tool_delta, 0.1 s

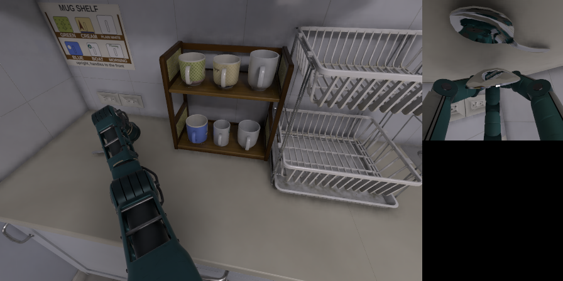R -374 515 601, -55 66 51, -83 -50 -25, 3, tips 0 -11 152, 10 6 152, -5 3 150. Base. Head -1 41. Camera 573, 0 66 75, 100 0 0

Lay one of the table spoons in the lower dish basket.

R498493488499501498497t501511494i487490492m505498498 B500500500
